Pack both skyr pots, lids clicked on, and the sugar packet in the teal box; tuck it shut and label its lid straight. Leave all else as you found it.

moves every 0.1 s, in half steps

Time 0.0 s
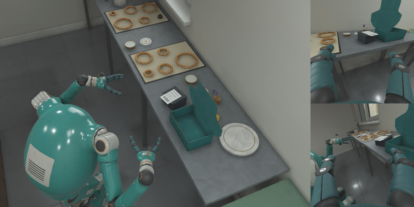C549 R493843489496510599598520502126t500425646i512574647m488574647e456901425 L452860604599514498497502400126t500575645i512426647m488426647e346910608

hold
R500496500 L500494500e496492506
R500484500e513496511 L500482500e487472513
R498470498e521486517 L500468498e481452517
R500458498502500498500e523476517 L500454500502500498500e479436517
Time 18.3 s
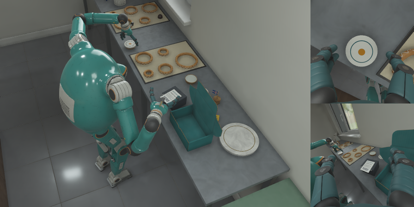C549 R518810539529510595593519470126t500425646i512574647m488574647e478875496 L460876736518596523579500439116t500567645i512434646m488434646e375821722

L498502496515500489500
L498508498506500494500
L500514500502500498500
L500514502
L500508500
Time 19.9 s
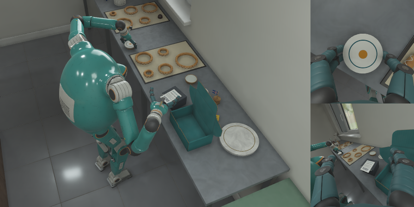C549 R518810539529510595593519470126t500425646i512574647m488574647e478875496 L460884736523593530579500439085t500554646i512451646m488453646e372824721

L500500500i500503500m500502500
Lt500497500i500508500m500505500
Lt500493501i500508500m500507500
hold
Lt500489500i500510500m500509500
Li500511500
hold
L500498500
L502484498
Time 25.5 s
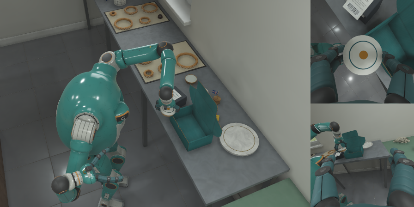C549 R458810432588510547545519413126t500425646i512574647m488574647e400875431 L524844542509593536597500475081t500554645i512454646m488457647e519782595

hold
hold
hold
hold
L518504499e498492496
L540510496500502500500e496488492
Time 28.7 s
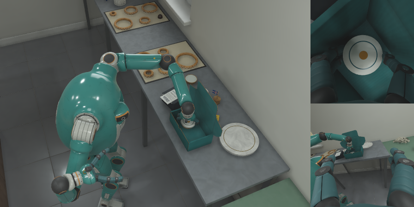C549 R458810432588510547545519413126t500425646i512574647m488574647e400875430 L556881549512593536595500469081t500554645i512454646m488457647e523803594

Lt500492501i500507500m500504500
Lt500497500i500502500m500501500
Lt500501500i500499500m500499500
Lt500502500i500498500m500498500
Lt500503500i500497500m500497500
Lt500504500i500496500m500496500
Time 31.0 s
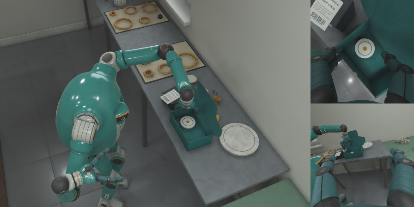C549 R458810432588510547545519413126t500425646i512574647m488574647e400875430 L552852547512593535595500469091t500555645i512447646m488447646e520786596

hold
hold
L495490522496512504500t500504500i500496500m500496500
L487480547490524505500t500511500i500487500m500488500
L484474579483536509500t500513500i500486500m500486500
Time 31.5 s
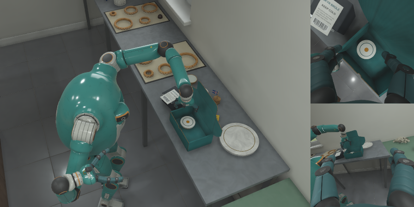C549 R458810432588510547545520413126t500425646i512574647m488574647e400875430 L552851550512594533593501463095t500557645i512445647m488445646e519784603

L481474599481546513500t500511500
L480482609481554517500t500505500
L480492609485558517500
L482506607487558515500
L486516603489560515500
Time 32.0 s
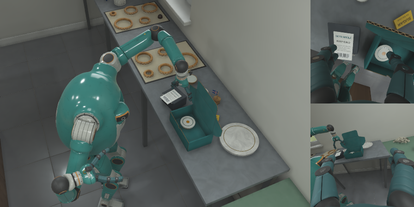C549 R458810432588510547545520413126t500425646i512574647m488574647e400875430 L546847579509599511562503422119t500569645i512433647m488432646e506785639

L493524602493560516500e442512577
L501532600495562514500e447512561
L519538599495562512500e460518546
L539540594495560512500e479522527
L566542580495548510500e508526500
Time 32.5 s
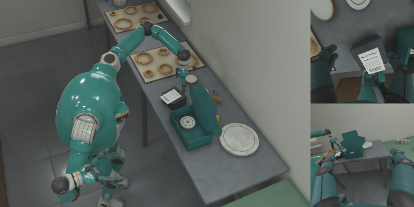C549 R458810432588510547545520413126t500425646i512574647m488574647e400875430 L549856606499600502511503401119t500569645i512432647m488432646e494789654

L591534559496536504500
L606534536498524500500
L613534520498516496500
L606540510
L592548507500506496500
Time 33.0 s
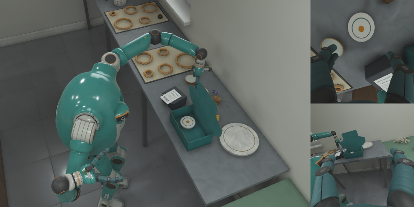C549 R458810432588510547545520413126t500425646i512574647m488574647e400875431 L575865616498600500490499400119t500569645i512432647m488432646e507799643

L560548503
L530540502
L512526499
L506510498500502498500
L502502498
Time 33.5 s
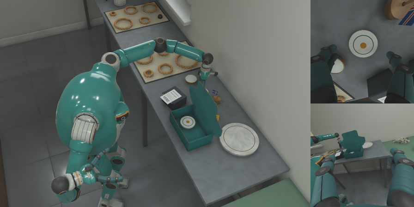C549 R458810432588510547545519413126t500425646i512574647m488574647e400875431 L584874617500600500488500401119t500569645i512432647m488432646e512805635

hold
hold
hold
L502516496t500494500i500505500m500505500
L502532492
L502542492502500500500i500505500m500505500
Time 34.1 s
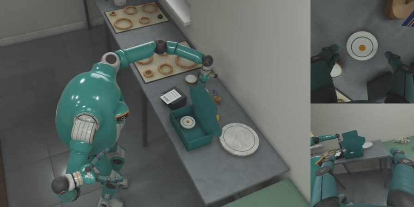C549 R458810432588510547545520413126t500425646i512574647m488574647e400875431 L584878616500600500487500401109t500564646i512437647m488437647e513807634

L502538494t500498500i500505500m500505500
L500536496i500505500m500505500
L500530500t500498500
L500516502t500497500
L500506500t500499500
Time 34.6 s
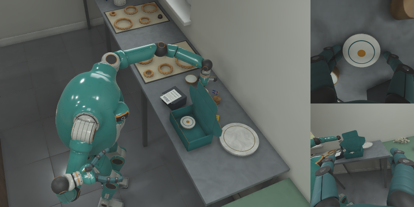C549 R458810432588510547545519413126t500425646i512574647m488574647e400875431 L585885615500600501488501401101t500560646i512442646m488442646e514811632

Lt500496501i500505501m500505501
Lt500491501i500509501m500509501
Lt500490501i500510501m500510501
Lt500493501i500508501m500508501
L500504500t500496500i500505500
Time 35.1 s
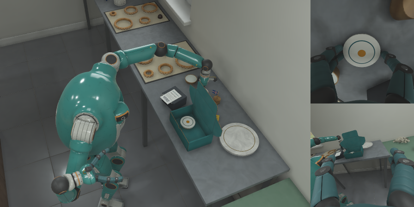C549 R458810432588510547545520413126t500425646i512574647m488574647e400875431 L585885615500600501488501401091t500555646i512447647m488447647e514811632

Lt500498500m500504500
hold
Lt500501500
Lt500500499
Lm500503500
L498502496t500499500i500503500
Lt500498500m500504500
hold
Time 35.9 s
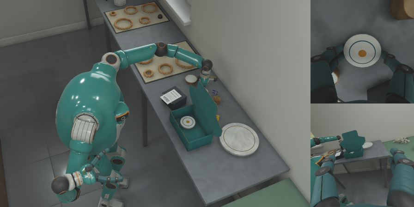C549 R458810432588510547545520413126t500425646i512574647m488574647e400875431 L585885615500600502488502401088t500554646i512449647m488449647e514811632

L500500498i500503500
L498488498
L498472500498498500500t500498500i500503500
L496456504
L487452511500494500500
L467452526500482500500
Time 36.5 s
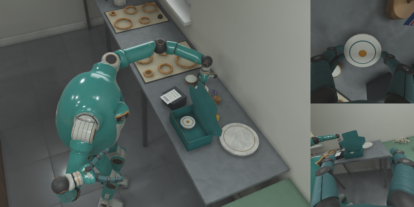C549 R458810432588510547545519413126t500425646i512574647m488574647e400875431 L583877616500600501490501401087t500554645i512450646m488450647e512806636

L446454543500470500500
L427460558500462502500e438452577
L418468564498458502500e426456578
L421474560498460502500
L429476554500464500500
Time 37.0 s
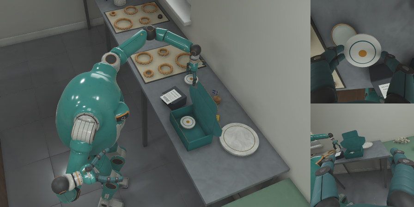C549 R458810432588510547545519413126t500425646i512574647m488574647e400875430 L565867631500600500524500403087t500554645i512450646m488450647e495796655

L446482539500472500500
L465488526500480502500
L483494513500490502500
L494498508500496502500
hold
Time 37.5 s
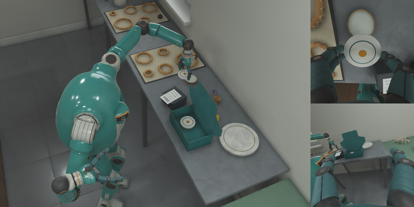C549 R458810432588510547545519413126t500425646i512574647m488574647e400875430 L556864637500600500539500408087t500554645i512450646m488450647e486793661

hold
hold
L514510507
L531522516
L547534525
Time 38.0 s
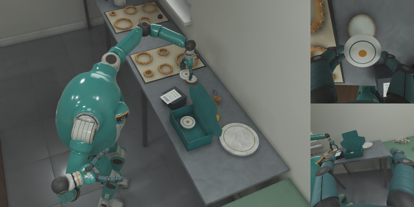C549 R458810432588510547545519413126t500425646i512574647m488574647e400875430 L560867640499600500539500408087t500554645i512450646m488450647e489794660

L553538529
L543540524
L527540515
L514534507
L504526502
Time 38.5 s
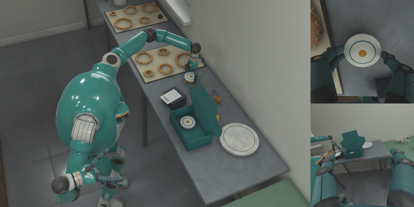C549 R458810432588510547545519413126t500425646i512574647m488574647e400875430 L569877644499600500539500408087t500554645i512450646m488450647e497801655

L500522500500500498500
L500520500
L500512500
hold
hold
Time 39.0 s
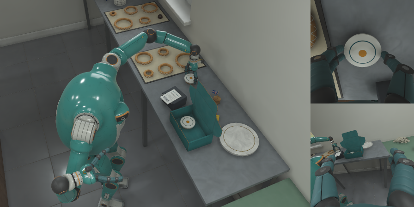C549 R458810432588510547545519413126t500425646i512574647m488574647e400875430 L569880644500600500539500408087t500554645i512450646m488450647e497803655

hold
hold
Lt500499500i500501500m500501500
Lt500499500i500500501m500500501
Lt500502500i500498500m500498500
Lt500503500i500497500m500497500
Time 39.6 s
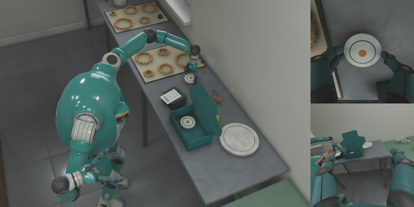C549 R458810432588510547545519413126t500425646i512574647m488574647e400875430 L569880644500600500539500408089t500555645i512449647m488449647e497803655

Lt500505500i500496500m500496500
Lt500502500i500495500m500495500
Lm500497500
hold
L500498498
L500494498
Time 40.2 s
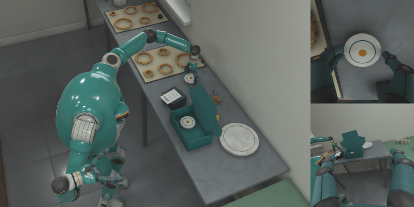C549 R458810432588510547545520413126t500425646i512574647m488574647e400875430 L569880644500600500539500408096t500557645i512444647m488445647e497803655

L502486498
L502480498
L500482500
L498490500
L500496500
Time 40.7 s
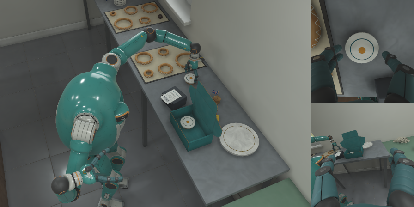C549 R458810432588510547545519413126t500425646i512574647m488574647e400875430 L569876644500600500539500408096t500557645i512444647m488445647e496801655

hold
hold
hold
Lt500490500i500508500m500507500
L502502500t500486500i500512500m500511500
Li500512500m500511500
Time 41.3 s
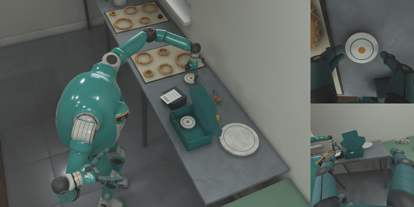C549 R458810432588510547545519413126t500425646i512574647m488574647e400875430 L569876644500600500539500408082t500550646i512450647m488450647e497801655

L500504498i500511500m500511500
L500504500t500497500i500505500m500504500
L500506500t500497500i500505500m500505500
L500508500t500504500i500502500m500502500
L500512500t500492499i500511499m500512499
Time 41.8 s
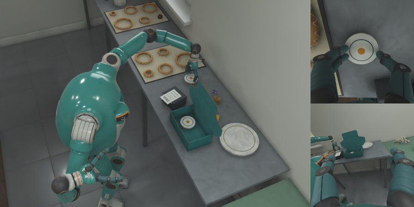C549 R458810432588510547545519413126t500425646i512574647m488574647e400875430 L569877644500600500539500408066t500543646i512460647m488460647e497802655

L500516500t500497500i500502500m500502500
L498520500t500487499i500508499m500508499
L500528498t500493500i500504500m500505500
L500534500t500495500i500503500m500504500
L498536500t500496500i500502501m500503501
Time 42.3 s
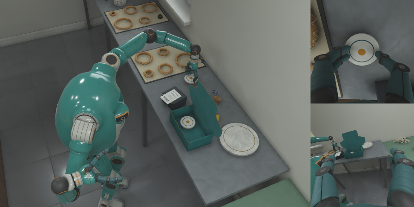C549 R457811432588510547545520413126t500425646i512574647m488574647e400875431 L569879644500600502539501408060t500540646i512464646m488462646e498803654

Lt500497500i500501501
Lt500498500m500502501
Li500500501
L498528500t500499500m500501501
L498506500t500505501i500493502m500495502
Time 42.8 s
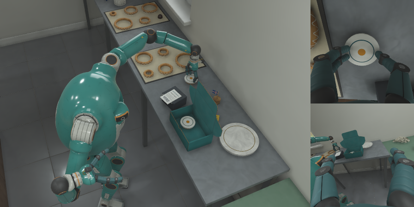C549 R458811432588510547545520413126t500425646i512574647m488574647e400875431 L569879644500600502539502408060t500540645i512464645m488462645e498803654

L498484500t500516501i500481502m500483502
L498480502498500492500t500524500i500473501m500475501
L498484500503500482500i500477499m500479499
L494494498509500474500t500514499i500487499m500488499
L496498498512500471500e461472526
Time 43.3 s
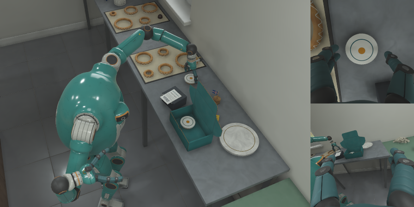C549 R458810432588510547545519413126t500425646i512574647m488574647e400875430 L569876644514599506539500408112t500565646i512436647m488436647e492799658

L496500500512500471500m500498500
L496500498512500471500t500501500
L496502498509500476500t500499500
L498502498507500484500
L500508500504500492500
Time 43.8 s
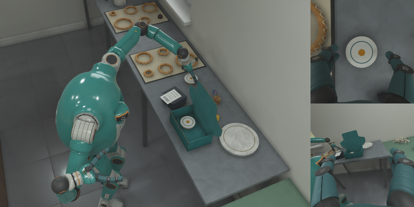C549 R458810432588510547545519413126t500425646i512574647m488574647e400875430 L568876644534593514539500408114t500566646i512435647m488435647e484795663

L500514500
L500512500
L500508500
hold
hold
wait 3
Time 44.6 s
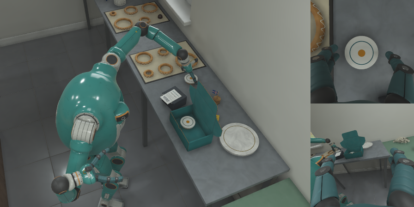C549 R458810432588510547545519413126t500425646i512574647m488574647e400875430 L568878644534593515539500408114t500566646i512435647m488435647e485796663

L500502502
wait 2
L498502500
hold
L500502500t500496500i500504500m500504500
L500512500t500488500i500512500m500512500
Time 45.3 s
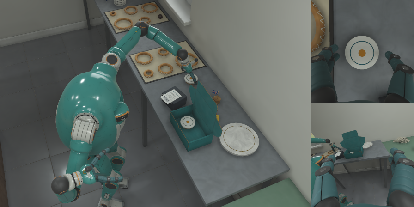C549 R458810432588510547545519413126t500425646i512574647m488574647e400875430 L568878644534593515539500408109t500564646i512437647m488437647e485796663

L498522498m500512500
L498526498t500492500i500511500m500512500
L500522500t500495500i500512500m500512500
L500514500t500496500m500505500
L500506500i500499500m500498500
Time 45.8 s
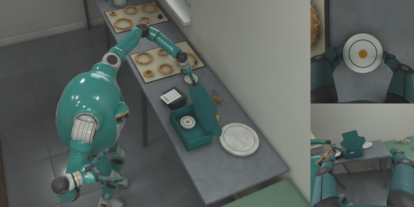C549 R458810432588510547545519413126t500425646i512574647m488574647e400875430 L568883644534593515539500408086t500554646i512451647m488451647e486798663

Lt500502500i500501500m500501500
Lt500499501i500504500m500505500
Lt500496501i500508500m500508500
hold
Lt500490500i500511500m500509500
hold
Lt500489500
Lt500490500
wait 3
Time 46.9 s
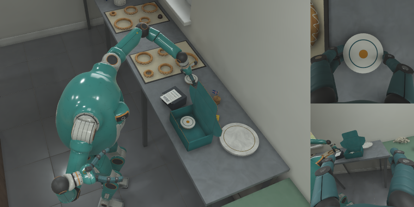C549 R458810432588510547545519413126t500425646i512574647m488574647e400875430 L568883644534593515539500408083t500554646i512453647m488455647e486798663

L502498500
hold
hold
hold
L498484498
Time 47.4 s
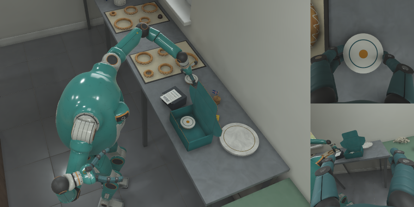C549 R458810432588510547545519413126t500425646i512574647m488574647e400875430 L568883644534593515539500408083t500554646i512453647m488455647e486798663

L496468494
L491456487500502500500
L483450477498504502500
L470442456498508502500
L457438438498512504500
